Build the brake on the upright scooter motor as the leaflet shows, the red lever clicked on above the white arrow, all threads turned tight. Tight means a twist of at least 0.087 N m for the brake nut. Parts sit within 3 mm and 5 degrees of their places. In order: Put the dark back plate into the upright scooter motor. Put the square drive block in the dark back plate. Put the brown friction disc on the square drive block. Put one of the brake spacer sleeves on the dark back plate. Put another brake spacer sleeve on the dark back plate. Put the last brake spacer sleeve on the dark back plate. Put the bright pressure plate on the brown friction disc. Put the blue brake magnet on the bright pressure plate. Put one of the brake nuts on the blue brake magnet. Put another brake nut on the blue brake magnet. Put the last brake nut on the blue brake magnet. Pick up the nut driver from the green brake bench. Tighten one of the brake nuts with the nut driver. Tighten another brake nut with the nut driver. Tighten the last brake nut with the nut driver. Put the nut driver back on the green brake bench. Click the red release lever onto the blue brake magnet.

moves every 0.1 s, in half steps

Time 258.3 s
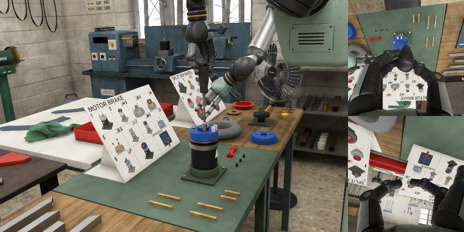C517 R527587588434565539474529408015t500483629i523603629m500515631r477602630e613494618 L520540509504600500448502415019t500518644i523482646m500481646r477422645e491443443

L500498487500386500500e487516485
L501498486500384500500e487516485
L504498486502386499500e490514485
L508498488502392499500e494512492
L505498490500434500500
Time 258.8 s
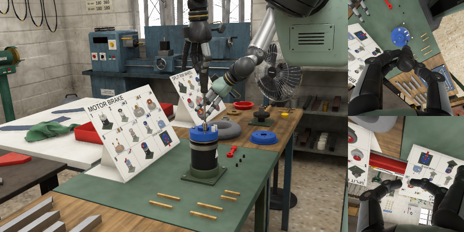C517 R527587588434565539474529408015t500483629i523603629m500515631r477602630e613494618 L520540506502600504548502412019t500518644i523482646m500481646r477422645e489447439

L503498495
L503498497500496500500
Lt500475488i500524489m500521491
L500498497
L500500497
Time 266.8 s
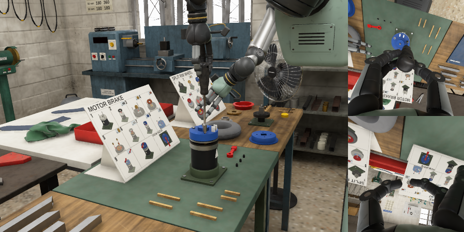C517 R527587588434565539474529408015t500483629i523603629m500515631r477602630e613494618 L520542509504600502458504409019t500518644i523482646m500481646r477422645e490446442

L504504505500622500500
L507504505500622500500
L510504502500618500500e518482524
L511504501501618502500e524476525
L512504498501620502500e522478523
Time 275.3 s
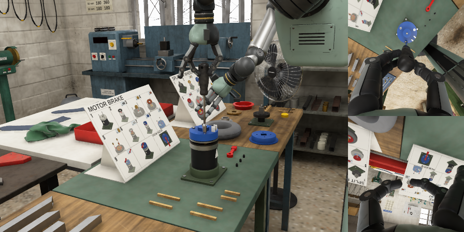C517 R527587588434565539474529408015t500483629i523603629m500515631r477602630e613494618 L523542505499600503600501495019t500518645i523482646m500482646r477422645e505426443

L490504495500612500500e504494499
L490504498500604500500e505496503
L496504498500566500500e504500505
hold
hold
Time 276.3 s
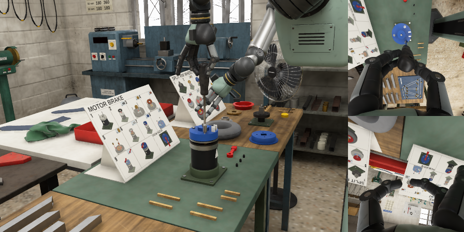C517 R527587588434565539474529408015t500483629i523603629m500515631r477602630e613494618 L521542505501600503580501440019t500519645i523482646m500482646r477422645e506425442

L505490496500454500500
L510494494500412500500
L512498492500394500500e492508506
L510498497500392500500e496506511
L511498501500390500500e495508512
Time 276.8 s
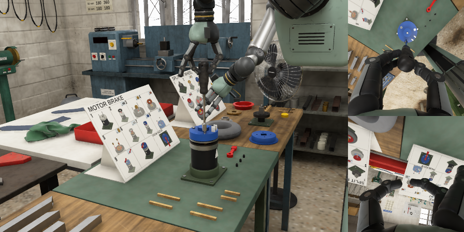C517 R527587588434565539474529408015t500483629i523603629m500515631r477602630e613494618 L523541505498600502598501521019t500519645i523482646m500482646r477422645e505426443

L511498504500388500500e495512515
L508498504500390500500e493512516
L507498505500390500500e493512516
L507500505500388500500e491514518
L504498505500390500500e490514516
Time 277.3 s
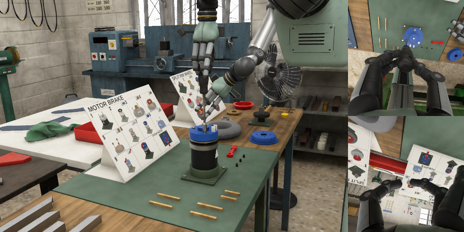C517 R527587588434565539474529408015t500483629i523603629m500515631r477602630e613494618 L525541507497600499531502595019t500519645i523482646m500482646r477422645e504429447

L502498506500390500500
L501500507500388500500
L497500505500390500500e489518509
L494498505501392502500
L494498505501390502500
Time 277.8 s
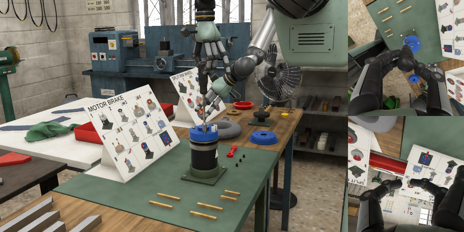C517 R527587588434565539474529408015t500483629i523603629m500515631r477602630e613494618 L524541510498600497442501582019t500519645i523482646m500482646r477422645e500433449

L494498502500388500500e483520501
L492498499500388500500
L490498498500388500500e482520494
L490500495500390500500e481520490
L490498495500392500500e482520489
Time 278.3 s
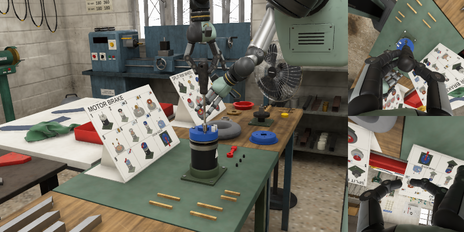C517 R527587588434565539474529408015t500483629i523603629m500515631r477602630e613494618 L522541510502600497402501480019t500519645i523482646m500482646r477422645e495439448

L492498494500390500500e483520486
L494498490500388500500e483520483
L495498488500388500500e483520483
L497498487500390500500e483518483
L500498487500392500500e486516483
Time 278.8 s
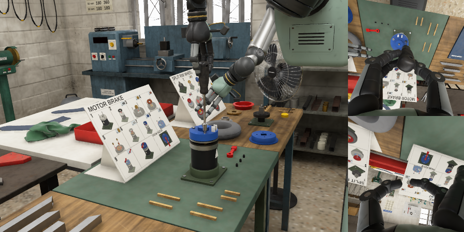C517 R527587588434565539474529408015t500483629i523603629m500515631r477602630e613494618 L520541508503600500468501405019t500519645i523482646m500482646r477422645e491444443

L501500486500390500500e487516485
L504500486500390500500e488514486
L505498488500398500500e491512489
L504498492500434500500
L502498496500476500500
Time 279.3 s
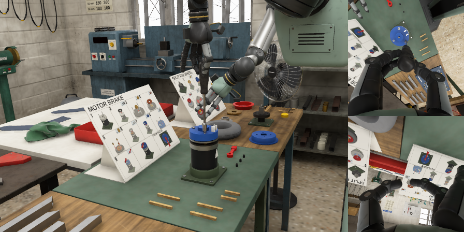C517 R527587588434565539474529408015t500483629i523603629m500515631r477602630e613494618 L520541506502600502545501411019t500519645i523482646m500482646r477422645e489447440

hold
hold
L502498496
Lt500474487i500525488m500518493
hold
L502498496
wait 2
L502506499
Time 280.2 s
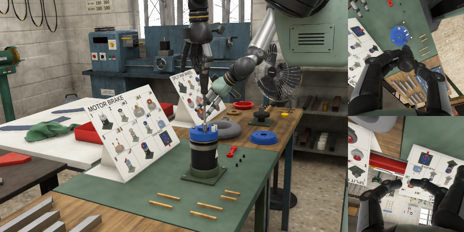C517 R527587588434565539474529408015t500483629i523603629m500515631r477602630e613494618 L520541506502600502547501412019t500518645i523482646m500482646r477422645e489447440

L502512499500508500500
L500508503500548500500
L497504505501594502500e506492510
L498504507501614502500
L501504507500618500500e511486517
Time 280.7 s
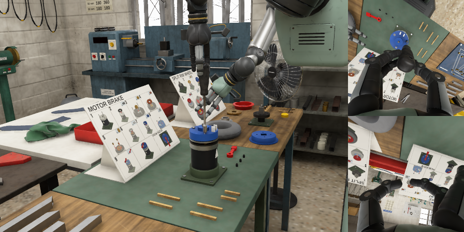C517 R527587588434565539474529408015t500483629i523603629m500515631r477602630e613494618 L520542508503600501480501402019t500518645i523482646m500482646r477422645e490446443

L504504507500620500500
L505504506500618500500
L508504504500618500500e515482521
L511504504500620500500e519478523
L511504501501620502500e518480519
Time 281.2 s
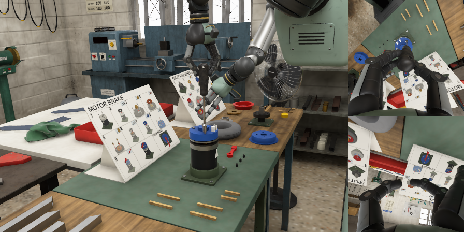C517 R527587588434565539474529408015t500483629i523603629m500515631r477602630e612494618 L522542511502600498403501474019t500518645i523482646m500482646r477422645e494441448

L512504498500622500500e519482516
L512504495500622500500e517482514
L512504492500622500500e516482510
L511504491500620500500e515482505
L511504488500620500500e515482503
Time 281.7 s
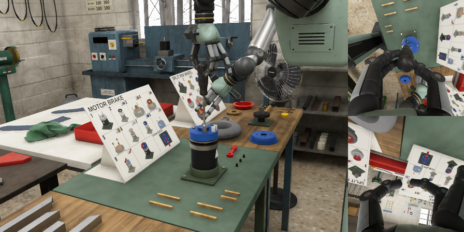C517 R527587588434565539474529408015t500483629i523603629m500515631r477602630e613494618 L524543510499600497435501576019t500518645i523482646m500482646r477422645e499435450

L510504487500620500500e514482498
L505504485500618500500e512484495
L504504483500622500500e509486492
L501504483500620500500e508486491
L497504484500622500500e508488488
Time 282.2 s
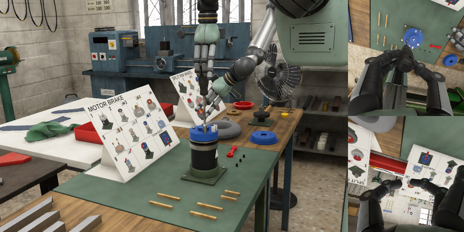C517 R527587588434565539474529408015t500483629i523603629m500515631r477602630e612494618 L525543507497600500539501592019t500518645i523482646m500482646r477422645e503430448

L496502485500620500500e507490486
L496502485500620500500e505492488
L492504488500620500500e505492488
L491504492500618500500e505494490
L491502492500620500500e505494493
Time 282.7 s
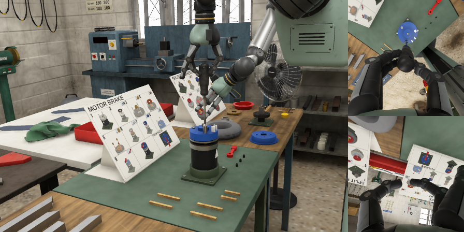C517 R527587588434565539474529408015t500483629i523603629m500515631r477602630e613494618 L523543506499600503600501506019t500518645i523482646m500482646r477422645e505426444

L489502493500620500500e505494496
L489504496500612500500e506494500
L493502498500570500500e504498502
L497502497500528500500
hold
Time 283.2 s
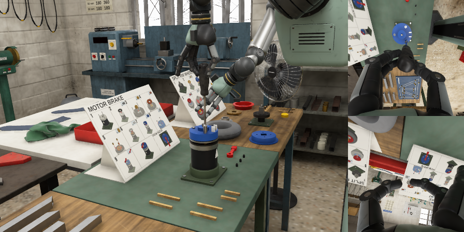C517 R527587588434565539474529408015t500483629i523603629m500515631r477602630e613494618 L521543506501600503583501444019t500518645i523482646m500482646r477422645e506425443

hold
L502494496
L502488496501492502500
L506490495501450502500
L510494494500406500500
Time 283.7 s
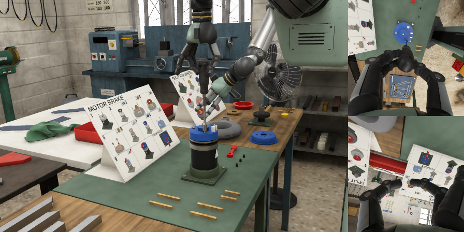C517 R527587588434565539474529408015t500483629i523603629m500515631r477602630e613494618 L522541505500600503594501467019t500518645i523482646m500482646r477422645e506424442

L512498495499388498500e492510509
L513498500500382500500e496508514
L513498502500384500500e495510515
L511498504500382500500e492512515
L507498505500380500500e491512518
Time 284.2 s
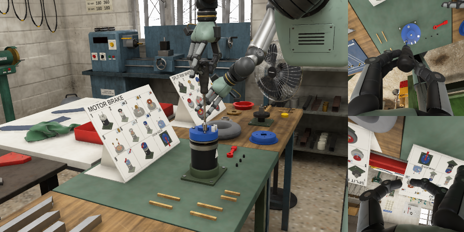C517 R527587588434565539474529408015t500483629i523603629m500515631r477602630e613494618 L525541506497600501572502569019t500518645i523482646m500482646r477422645e505427445

L505500506500382500500e490514516
L504500507502380499500e490516516
L504498507500382500500
L500498506500384500500
L498498507500380500500e485520510
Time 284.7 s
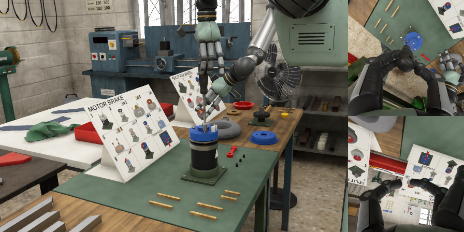C517 R527587588434565539474529408015t500483629i523603629m500515631r477602630e613494618 L525541509498600498480502598019t500518645i523482646m500482646r477422645e502431449

L494498505500382500500
L493498504500380500500
L491500502500384500500e483520499
L490500501500382500500e485518497
L490498498500380500500e482520491
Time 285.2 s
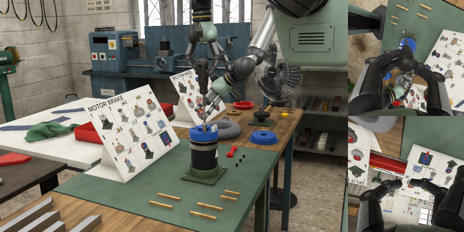C517 R527587588434565539474529408015t500483629i523603629m500515631r477602630e613494618 L523541511501600497403502525019t500518645i523482646m500482646r477422645e497437449

L492498494500384500500e480522488
L491498492500382500500e481522487
L492498491500382500500e481522484
L492498488500380500500e483522483
L497498487500380500500e483520483
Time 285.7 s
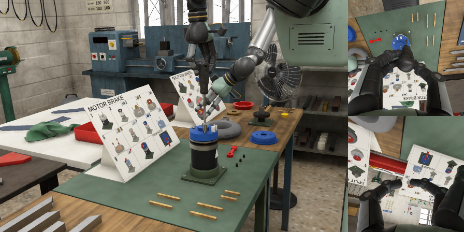C517 R527587588434565539474529408015t500483629i523603629m500515631r477602630e613494618 L520541509503600499443501418019t500518645i523482646m500482646r477422645e492442445

L498498486500382500500e484520485
L501500486500380500500e486518486
L504498486500384500500e490516488
L505498488500388500500e491514489
L505498490500430500500e494506492
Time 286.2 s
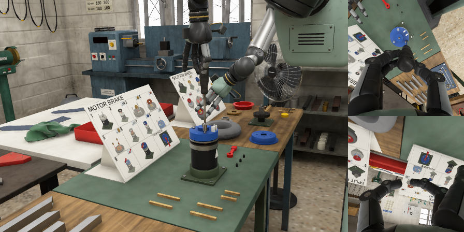C517 R527587588434565539474529408015t500483629i523603629m500515631r477602630e613495618 L520541507502600502536501407019t500518645i523482646m500482646r477422645e489447441

hold
hold
L500500497500500500500
hold
L502504496
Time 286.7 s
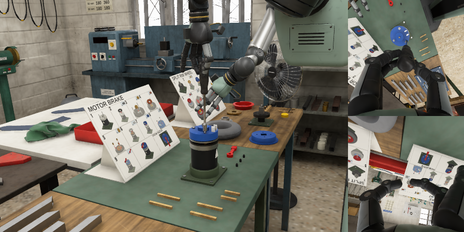C517 R527587588434565539474529408015t500483629i523603629m500515631r477602630e613494618 L520541507502600502547501412019t500518645i523482646m500482646r477422645e489447441

L500508494503500500500
L500508494
L502504496501508502500
L500504500500544500500
L498504504500584500500
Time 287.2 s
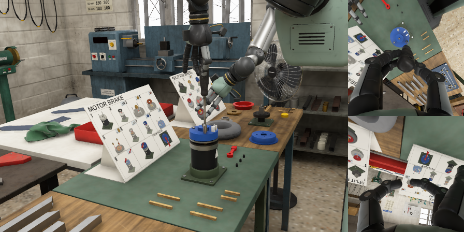C517 R527587588434565539474529408015t500483629i523603629m500515631r477602630e613494618 L520543507502600503535502406019t500518645i523482646m500482646r477422645e488448441

L497504505500604500500e509492513
L498504507498610501500
L502504506500608500500
L504504505500608500500e511488517
L505504503501608502500
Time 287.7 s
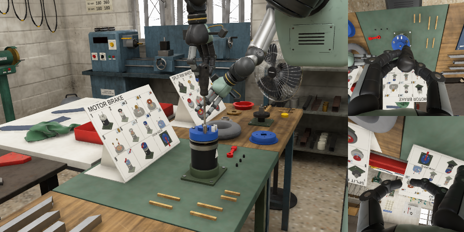C517 R527587588434565539474529408015t500483629i523603629m500515631r477602630e613494618 L520543509503600500433502426019t500518645i523482646m500482646r477422645e491444444

L508504504501608502500
L510504502500608500500e515482521
L508504501500608500500e520478520
L510504499500608500500
L512504498500604500500
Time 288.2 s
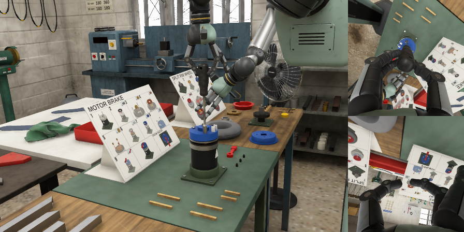C517 R527587588434565539474529408015t500483629i523603629m500515631r477602630e613494618 L523543511502600497401502515019t500518645i523482646m500482646r477422645e495439448

L509504495500594500500
L508504494500582500500e513484510
L508502494500574500500
L508504491500574500500
L508504491500572500500
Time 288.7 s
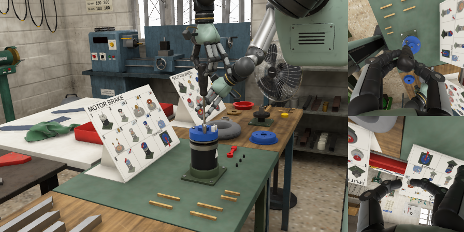C517 R527587588434565539474529408015t500483629i523603629m500515631r477602630e612494618 L524543510499600497437502578019t500518645i523482646m500482646r477422645e499435450

L505502490500572500500
L505502490500574500500e511488501
L505504490500568500500e511488501
L504502492500542500500e506494500
Le502498499
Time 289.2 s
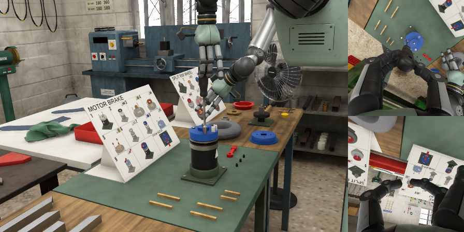C517 R527587588434565539474529408015t500483629i523603629m500515631r477602630e613494618 L525543509498600497485502599019t500518645i523482646m500482646r477422645e501432450

hold
L502498496500500500500
L502498496500506500500
L502498493500532500500
L502500490500558500500
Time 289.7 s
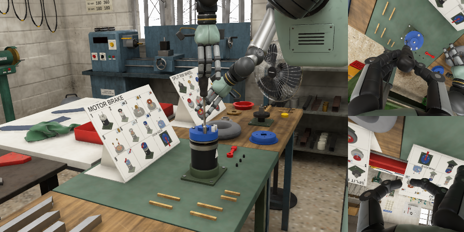C517 R527587588434565539474529408015t500483629i523603629m500515631r477602630e613494618 L525543509498600498496502600019t500518645i523482646m500482646r477422645e502432450

L502500490500570500500
L501500489500568500500e509488498
L501500492500544500500
L500500494501516502500
hold
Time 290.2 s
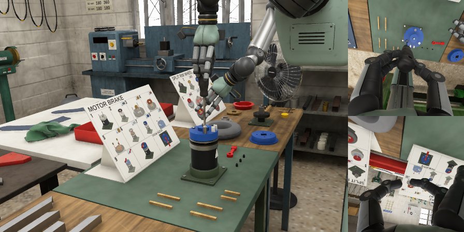C517 R527587588434565539474529408015t500483629i523603629m500515631r477602630e612494618 L525544507497600499540502591019t500518645i523482646m500482646r477422645e503429449

L500500497500500500500
L500500497500502500500
L500500494500520500500
L500500494500538500500
L499500493500546500500
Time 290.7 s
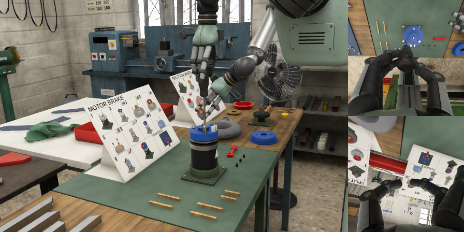C517 R527587588434565539474529408015t500483629i523603629m500515631r477602630e612494618 L525544507497600500556502583019t500518645i523482646m500482646r477422645e503429448

L499500493500544500500
L500500494500526500500
L502500496500510500500
hold
hold
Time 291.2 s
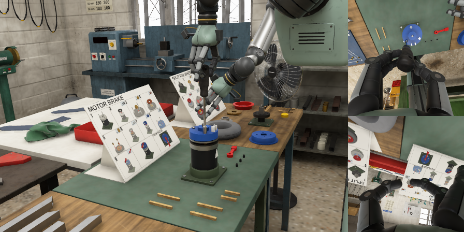C517 R527587588434565539474529408015t500483629i523603629m500515631r477602630e612494618 L525544506497600500569502573019t500518645i523482646m500482646r477422645e503429448

L499500496500520500500
L498500494500536500500
L499500493500528500500e506494498
hold
hold
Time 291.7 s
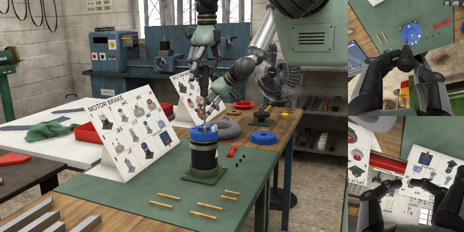C517 R527587588434565539474529408015t500483629i523603629m500515631r477602630e612494618 L524544506497600500580502560019t500518645i523482646m500482646r477422645e504428447

hold
L500500497501512502500
L499500496501522502500
L499500496500518500500
hold
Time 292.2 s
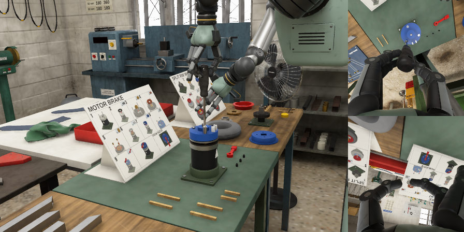C517 R527587588434565539474529408015t500483629i523603629m500515631r477602630e613494618 L524544506497600501586502551019t500518645i523482646m500482646r477422645e504427446

hold
L502488496
L503478497500494500500
L504470502500454500500
L507460505501412502500t500472486i500522491m500520492
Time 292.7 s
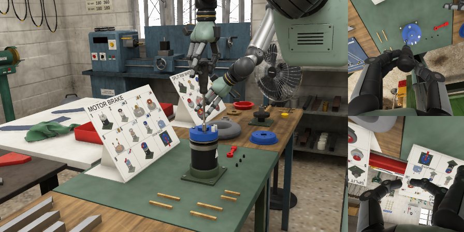C517 R527587588434565539474529408015t500483629i523603629m500515631r477602630e613494618 L524540507497600500571502571019t500518645i523482646m500482646r477422645e505427446

L508466504501394502500e504496499
L505476506500392500500e501502504
L501486510500388500500e493510511
L500496513500386500500e489516518
L503500519500388500500e488520523
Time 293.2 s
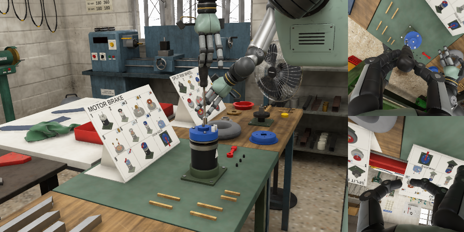C517 R527587588434565539474529408015t500483629i523603629m500515631r477602630e613494618 L525535510498600497475502597019t500518645i523482646m500481646r477422645e504428447

L506498526500386500500e489522528
L509498532500388500500e490522532
L510498533500388500500e490524532
L511500535500388500500e490526532
L510500533502386499500e491526529
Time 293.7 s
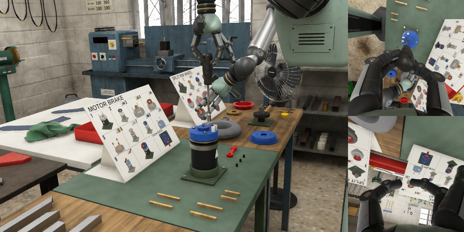C517 R527587588434565539474529408015t500483629i523603629m500515631r477602630e613495618 L527536520502600496403503525019t500518645i523482646m500481646r477422645e502434455

L508498528502388499500
L504498520500390500500
L501498510500390500500
L500498503500388500500e484522500
L498498494500388500500
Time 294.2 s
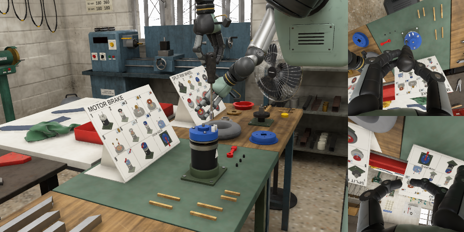C517 R527587588434565539474529408015t500483629i523603629m500515631r477602630e613494618 L528536524504600500430502429019t500518645i523482646m500481646r477422645e497441458

L498498488500388500500e482520491
L498506486500386500500e492504488
L501514486500390500500e496502493
L504516486500388500500e489516496
L507516486500394500500e486524502
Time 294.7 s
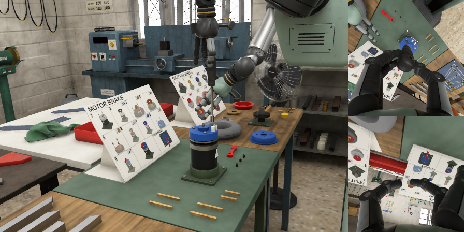C517 R527587588434565539474529408015t500483629i523603629m500515631r477602630e613494618 L528539522502600503527502404019t500518645i523482646m500481646r477422645e494445456

L504510492500434500500
hold
L502498496500496500500
hold
hold
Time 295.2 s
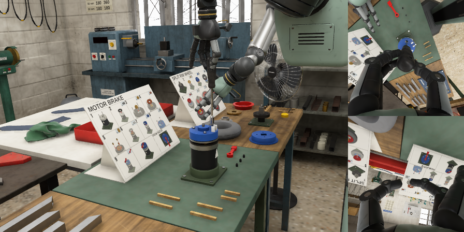C517 R527587588434565539474529408015t500483629i523603629m500515631r477602630e613494618 L528540521501600503546502411019t500518645i523482646m500481646r477422645e493447456

L502504496503500500500
L502510493
L502510493
L500504497500508500500
L498502501500546500500
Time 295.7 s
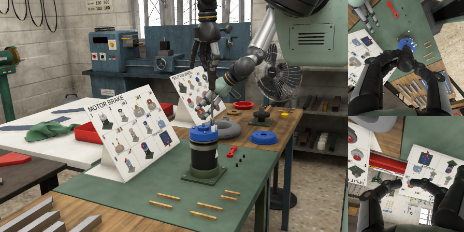C517 R527587588434565539474529408015t500483629i523603629m500515631r477602630e613494618 L528541521502600503539503408019t500518645i523482646m500481646r477422645e493448456

L498502504500588500500e508488504
L498502507500608500500
L501502507500612500500
L501502507501612502500e517482514
L504502507501612502500
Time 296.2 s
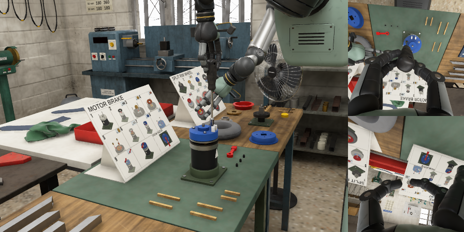C517 R527587588434565539474529408015t500483629i523603629m500515631r477602630e613494618 L528541524504600501444503417019t500518644i523481646m500481646r477422645e496444458

L507502505500614500500
L508502504500612500500e524478519
L510502502500614500500e530474519
L511502501500614500500e531474518
L512502498500612500500t500474487i500523490e530476517
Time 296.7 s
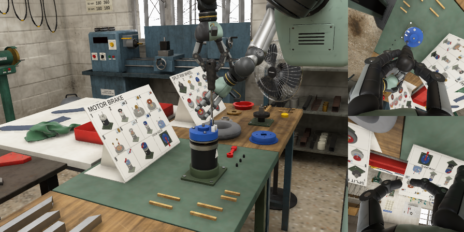C517 R527587588434565539474529408015t500483629i523603629m500515631r477602630e613494618 L530542525503600497400503507019t500518644i523481646m500481646r477422645e503437462

L512502495500612500500e529476515
L512502492500614500500e529476512
L511502491500614500500e528476508
L509502489500614500500e528476505
L508502488500612500500e528476502
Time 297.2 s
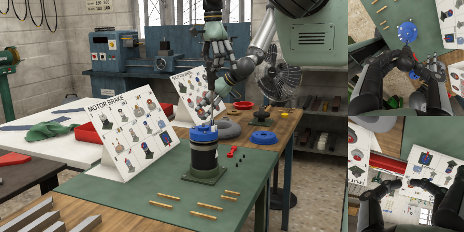C517 R527587588434565539474529408015t500483629i523603629m500515631r477602630e612494618 L532542524499600496456503590019t500518644i523481646m500481646r477422645e511430465

L507502486500614500500e527476498
L505502485500614500500e526478496
L501502486500612500500e522478495
L498502486500614500500e519480492
L497502487500612500500e518482490
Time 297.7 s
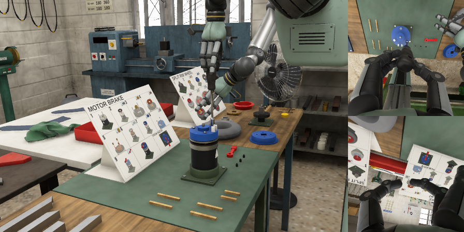C517 R527587588434565539474529408015t500483629i523603629m500515631r477602630e612494618 L533542522496600499557503582019t500518644i523481646m500481646r477422645e518423463

L496500485500612500500e518484490
L494500487500610500500e515484490
L492502491500614500500e513486491
L491502492501614502500e513488494
L490500495500612500500e512490495
